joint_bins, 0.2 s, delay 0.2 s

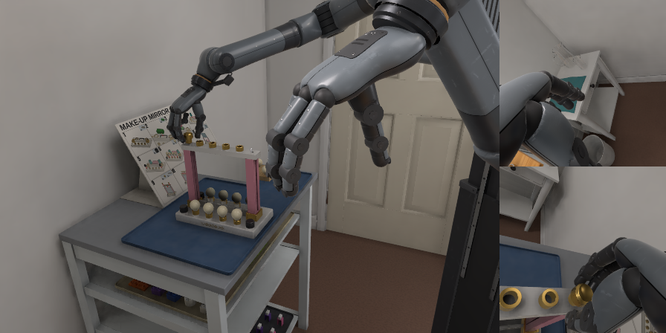R joints -2 74 -15 96 76 -40 -7, 526 -490 1033, -1 -1 -100, 97 26 -1, 31, tips 17 23 124, 26 71 125, 6 71 125, -13 40 66. L joints 5 1 -12 140 -7 -108 10, 452 203 1199, 0 0 -100, -100 0 0, 96, tips 17 13 122, 29 -106 123, 6 -107 125, -18 -107 121. Torso joints 868. Camera 627 522 1346, -24 -89 -38, -96 28 -4

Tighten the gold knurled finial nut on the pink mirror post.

165 111 122 83 152 67 33 83 128 128 128 128 128 128 128 128 128 128 128 128 128 128 129 127 128 128 128 255 128 128 128 128 128 128 128 128 128 128 128 128 128
